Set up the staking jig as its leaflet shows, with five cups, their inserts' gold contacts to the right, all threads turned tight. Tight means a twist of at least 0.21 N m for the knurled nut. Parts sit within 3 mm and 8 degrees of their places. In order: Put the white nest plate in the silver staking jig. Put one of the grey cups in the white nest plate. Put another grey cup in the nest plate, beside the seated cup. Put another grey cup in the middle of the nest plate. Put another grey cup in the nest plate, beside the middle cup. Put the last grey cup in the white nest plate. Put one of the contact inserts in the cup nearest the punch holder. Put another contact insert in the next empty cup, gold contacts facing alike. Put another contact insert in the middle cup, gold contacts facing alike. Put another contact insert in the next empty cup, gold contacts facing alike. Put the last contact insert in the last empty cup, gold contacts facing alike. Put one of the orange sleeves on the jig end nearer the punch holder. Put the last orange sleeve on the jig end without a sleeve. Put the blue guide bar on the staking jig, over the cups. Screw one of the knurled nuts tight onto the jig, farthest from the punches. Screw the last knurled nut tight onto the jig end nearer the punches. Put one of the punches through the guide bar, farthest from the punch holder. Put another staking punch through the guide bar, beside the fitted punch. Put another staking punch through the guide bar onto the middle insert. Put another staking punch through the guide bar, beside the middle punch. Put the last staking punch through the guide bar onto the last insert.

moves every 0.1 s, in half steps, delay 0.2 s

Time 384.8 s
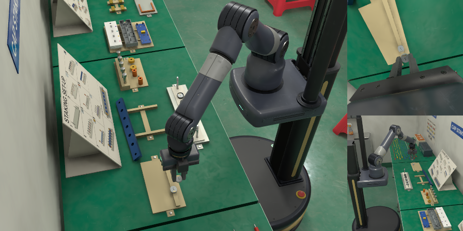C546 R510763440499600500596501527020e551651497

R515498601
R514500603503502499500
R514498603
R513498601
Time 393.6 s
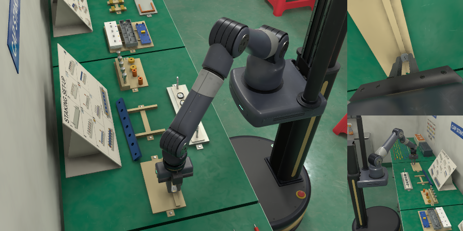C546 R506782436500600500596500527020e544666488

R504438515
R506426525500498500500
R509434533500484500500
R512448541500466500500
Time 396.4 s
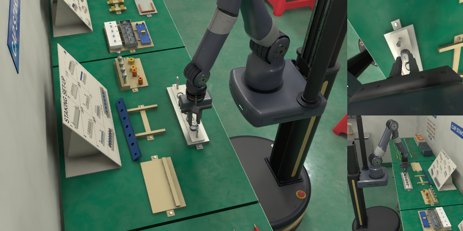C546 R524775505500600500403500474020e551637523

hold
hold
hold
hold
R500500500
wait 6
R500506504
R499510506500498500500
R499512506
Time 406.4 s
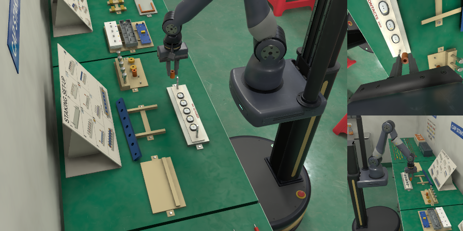C546 R503760558500600500403500474019e553632553

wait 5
R512500508
R521502512
R525504513
R521504512
R515508507
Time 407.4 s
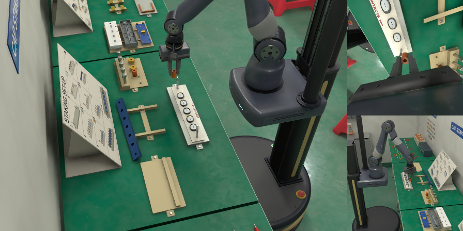C546 R506760560500600500403500474019e554631554

R505512502
R500518500
R500524500
R500536500
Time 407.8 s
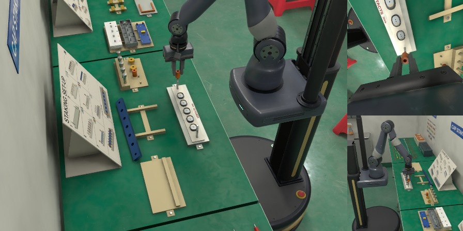C546 R508762561500600500403500474019e553632555

R500548500
R500550500
R502546501
R502530501
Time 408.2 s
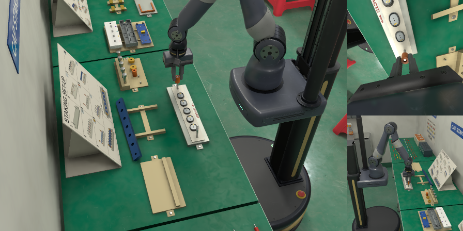C546 R508771561500600500403500474019e544637556

R500518500
hold
hold
R502500501499500502511
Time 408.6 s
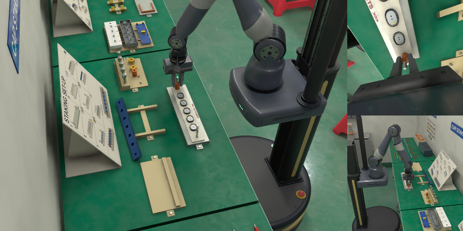C546 R508777561500600500403500474019e539640557

hold
hold
R500500500
hold
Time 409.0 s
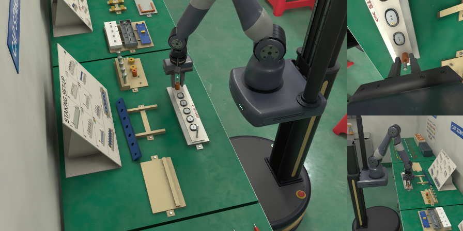C546 R508777561499600500403499474030e540640557

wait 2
R502484501
R502464501
R502438501
R497420501500500500504
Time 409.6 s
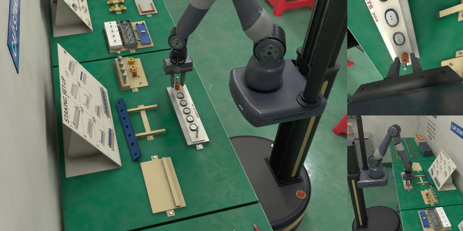C546 R508775561499600500403499474030e543637557

R491420505
R482434511501498498500
R461460522501494498500
R442482531500492500500
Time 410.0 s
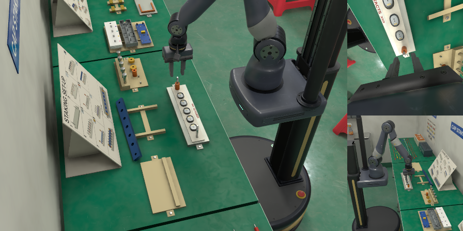C546 R507759562499600500403499474034e556630555

R426494541500488500500
R417498546500486500500
R412500548500484500500
R412500548500482500500
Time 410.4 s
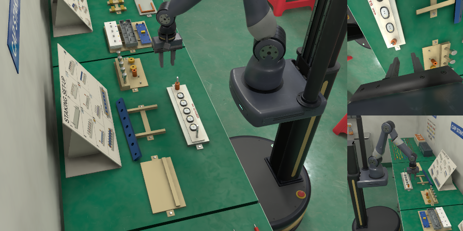C546 R493755569500600500406500466034e548635559

R412500548502484501500
R415500547502484501500
R428506537502488501500
R445516530502492501500
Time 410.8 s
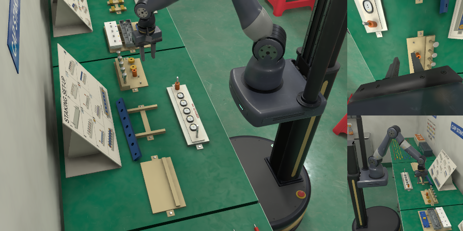C546 R473755580500600500411500455034e535644564

R467542520
R482568510
R492570503
R499552502
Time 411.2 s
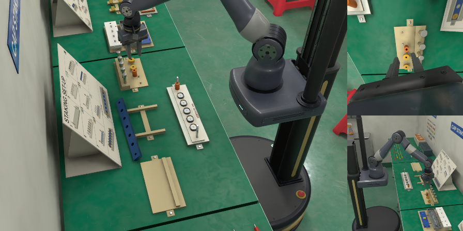C546 R462762586501600500413501450034e526653568

R502528501
R503510499
R503502499
hold
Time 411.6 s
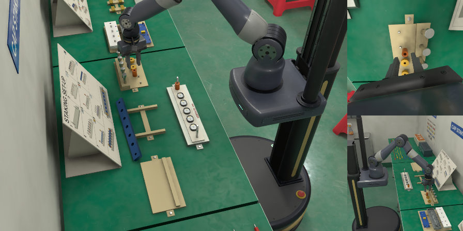C546 R461772586500600501413500450034e523657569

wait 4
R503498499
hold
hold
hold
R503506499498498499500
R503514499
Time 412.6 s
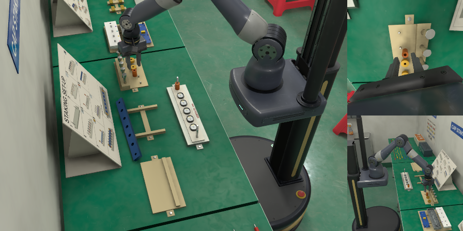C546 R462773586500600501413500450034e523657568

R501524498
R501530498499500502500
R503528499
R502520501
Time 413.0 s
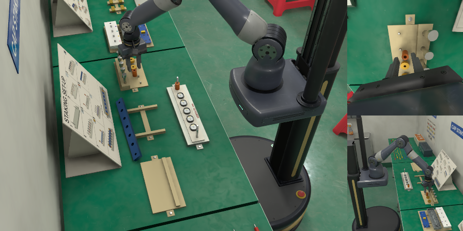C546 R462778585500600500414500449034e521660569

R502512501
hold
hold
R500498500500500500466
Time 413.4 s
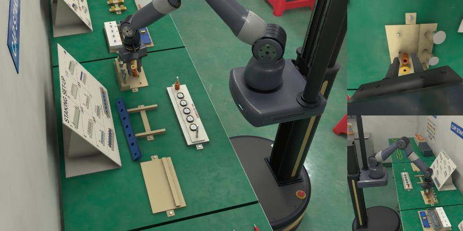C546 R462781586500600500414500449034e520661570

hold
hold
R503498499
hold
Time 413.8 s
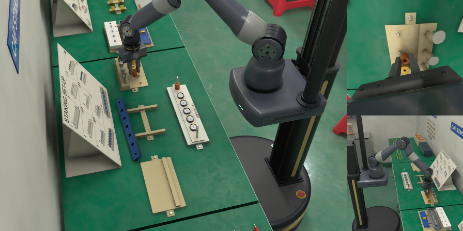C546 R462781586500600500414500449018e519662570

hold
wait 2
R502482501
R503462499
R508436493
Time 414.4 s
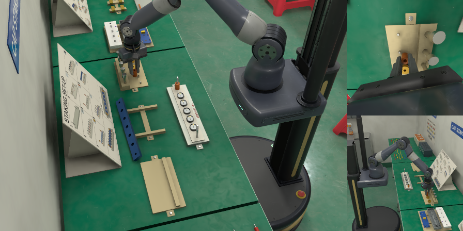C546 R462779585500600500414500449018e520661569

R513416482
R526420461500502500500
R540438441500504500500
R547462425500504500500
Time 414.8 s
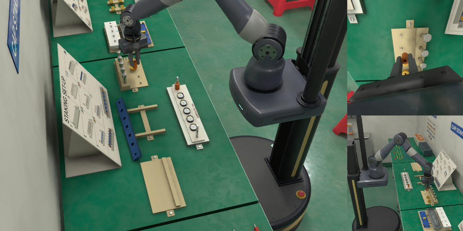C546 R465764581500600500413500450018e528650565

R554480415498506499500
R556492411499508497500
R556496411498508499500
R558500412500508500500
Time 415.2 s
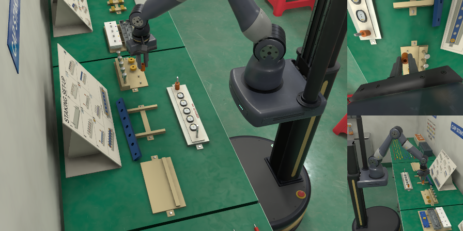C546 R476758563500600500411500454018e538641556

R559500410500508500500
R558500408498508499500
R558500408498510499500
R558500412498510499500
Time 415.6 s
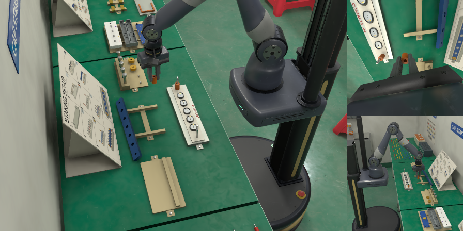C546 R488758543500600500408500460018e545636547

R557498409498508499500
R556498411498508499500
R557500409498508499500
R557500409498508499500
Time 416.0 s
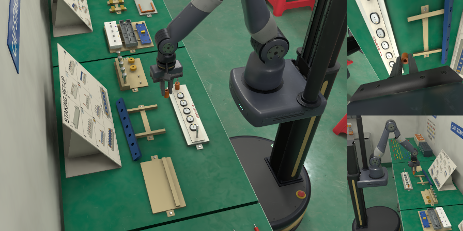C546 R501758523500600500406500466018e552633538

R556498411498508499500
R558500412498506499500
R555502413498506499500
R543502430
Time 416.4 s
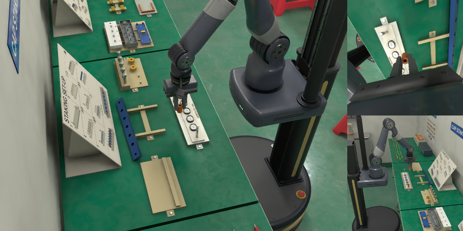C546 R514758503500600500404500472018e558632530

R532504449498502499500
R517504473
R505502489
R502498496
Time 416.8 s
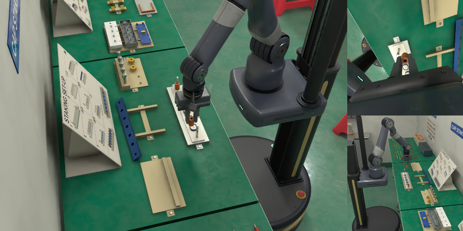C546 R521759491500600500403500474018e561632524

hold
hold
R499500502
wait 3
R498500504
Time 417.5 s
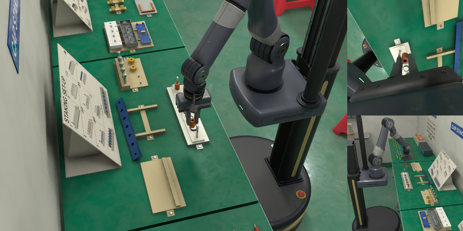C546 R521759491500600500403500474018e560633524

hold
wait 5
R512500508
R523502513
R526504514
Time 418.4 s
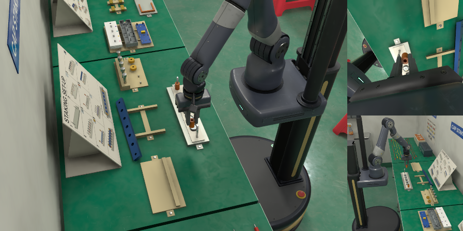C546 R522759491500600500403500474018e561632524

R523506513
R514510508
R506512505
R501516503
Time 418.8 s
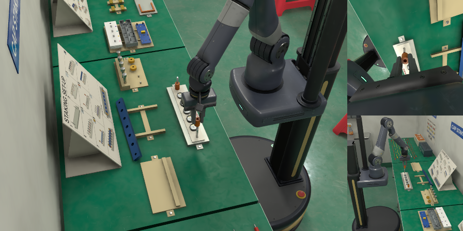C546 R526761494500600500403500474018e562632525

R501522503
R501536503
R500548500
R500550500
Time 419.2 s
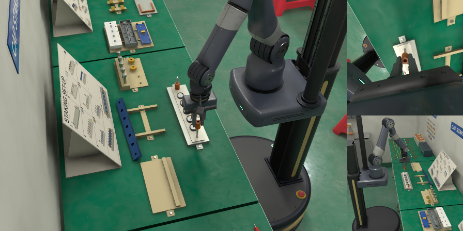C546 R527767494500600500403500474018e559634522

R500546500
R500532500
R499518502
R501506503
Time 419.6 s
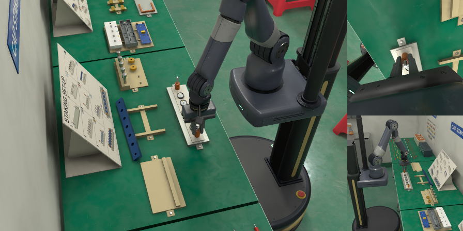C546 R527776494500600500403500474018e552639516

hold
hold
R502500501500500500512
hold
R499500502
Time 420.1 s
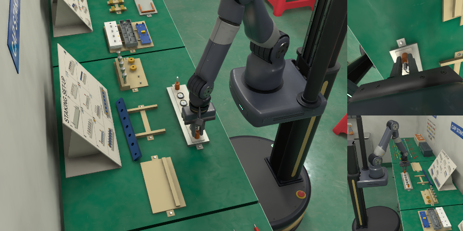C546 R527777494500600500403500474018e551640515

hold
hold
hold
R502484501
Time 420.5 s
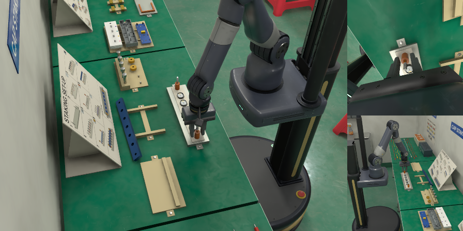C546 R527777494500600500403500474030e551640515

R501464503
R498440504
R491424505500500500518
R481432507
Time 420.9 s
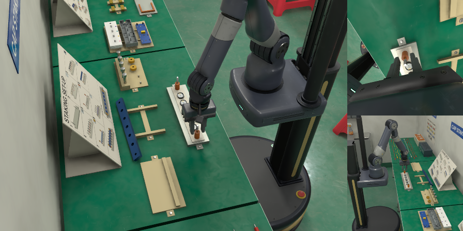C546 R526770494500600500403500474030e556636520

R471458511501500498500
R446478517502500496500
R425492525502500495500
R411498527502498495500
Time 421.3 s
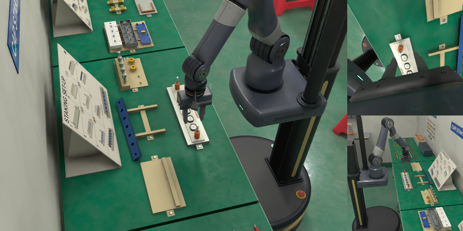C546 R519759496501600500404501474048e559632526

R406498527502498495500
R404498531503498493500
R404500531503498493500
R404500531503498493500
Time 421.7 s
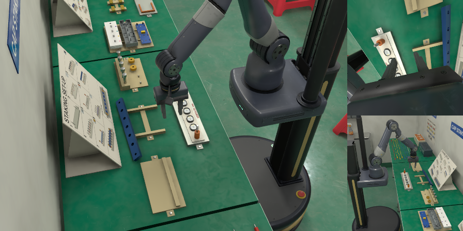C546 R498759502507600502404507472048e546638527

R403498530503498493500
R405498529502498495500
R405498529502498495500
R412498528502498496500
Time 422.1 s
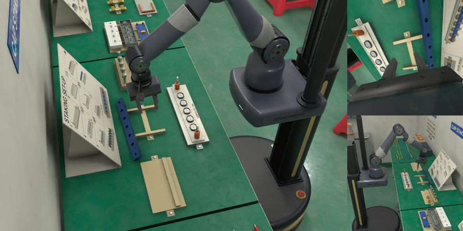C546 R477759508513599504405514471048e532648529

R427504524502498496500
R446524517
R466548511
R483554508
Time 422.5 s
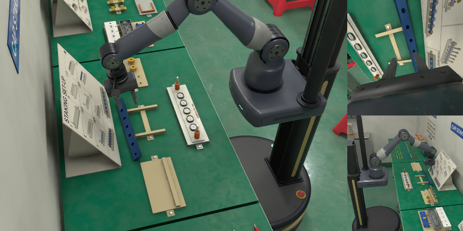C546 R459763513517598505406517470048e521659530

R494544504
R497528501
R500512500500500500500
R502504501
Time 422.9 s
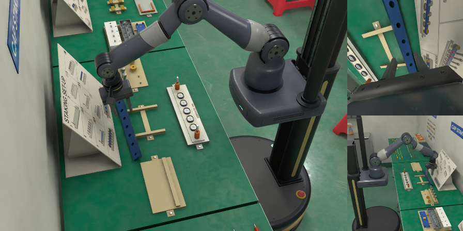C546 R458771514516599506406517470048e517666529

hold
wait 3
R502498501
R504496500
hold
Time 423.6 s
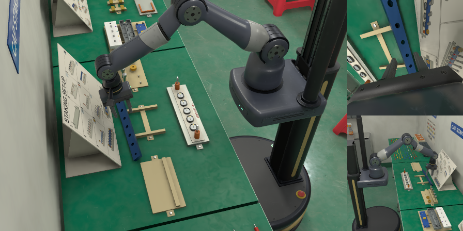C546 R458772514516598506406517470048e516666529

R502498501
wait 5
R505504494
R508512482
R513522471
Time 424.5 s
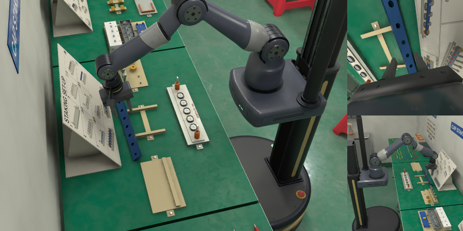C546 R458772514516598506406517470048e516666529

R515528467
R513532475
R509534489
R508532497498498499500
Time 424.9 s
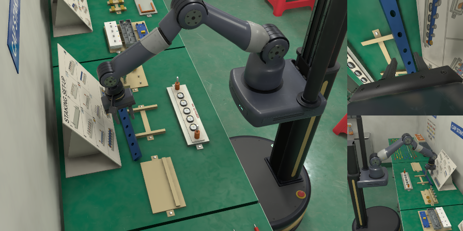C546 R461777507516598506406517470048e516669525

R506526501
R505516502
hold
hold
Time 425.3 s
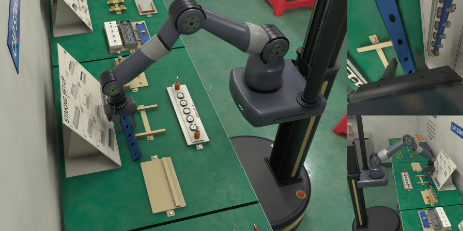C546 R462784506517598505407518469048e514672524

R501498503499500502460
R501498503499500502460
R502498501500500500460
R502498501500500500466
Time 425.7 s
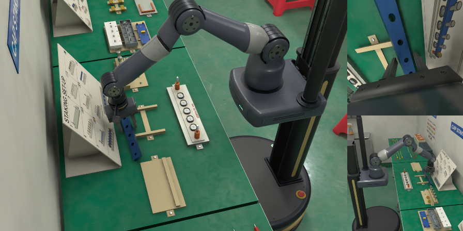C546 R462784507516599505406517469037e515671524

hold
hold
R502484501
R504468502
R513466506498500505500
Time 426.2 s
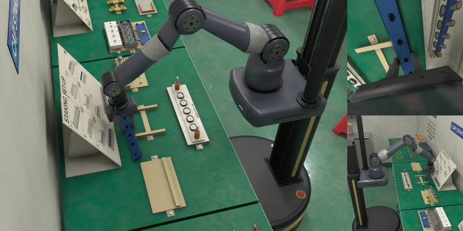C546 R462784507516599505406517469034e515671524

R526474510497500512500
R540484514495500522500
R545496516491500529500
R545500516490500533500
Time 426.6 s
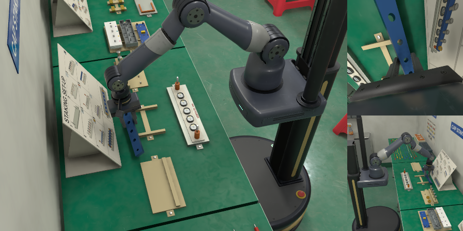C546 R466778508509600503405510469034e522660526

R545500516489500534500
R544500515489500534500
R544500515489500534500
R547500517490500533500
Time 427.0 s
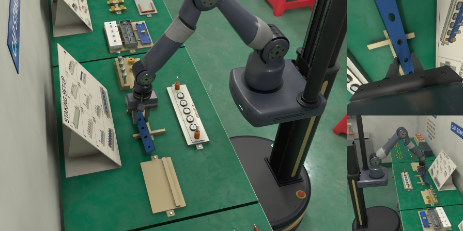C546 R476779511484599495406483469034e531649530

R550500516489500528500
R536502512493500521500
R518508508
R507512503
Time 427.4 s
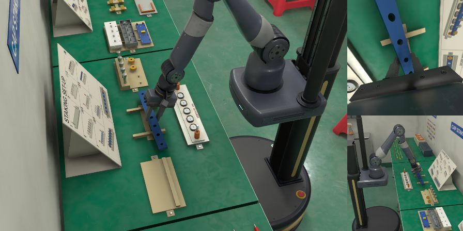C546 R486780515462592487413460472034e534645531

R504512502499500502510
R502506501499500502508
hold
hold
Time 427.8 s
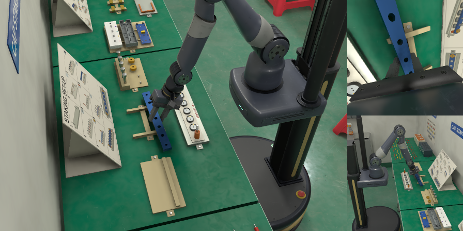C546 R487782515459590487414457472040e533647530

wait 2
R507486503
R515470507500500500506
R515456511501500498500
R510456516504500491500
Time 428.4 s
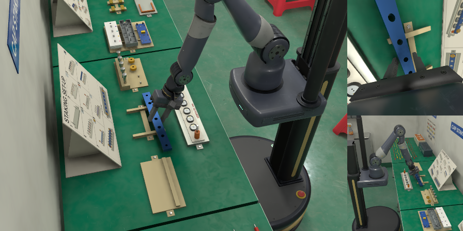C546 R488780515459590487414457472042e536644531

R499470522510500469500
R488486527516500450500
R484494526516500450500
R483500523514500460500
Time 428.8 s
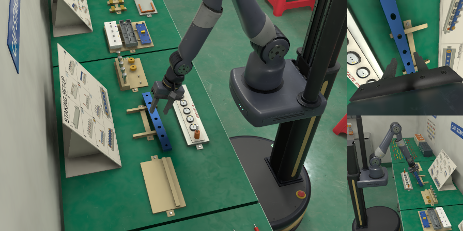C546 R489773519474596492409473470048e540640535

R488504517508500477500
R494502508502500490500
hold
hold
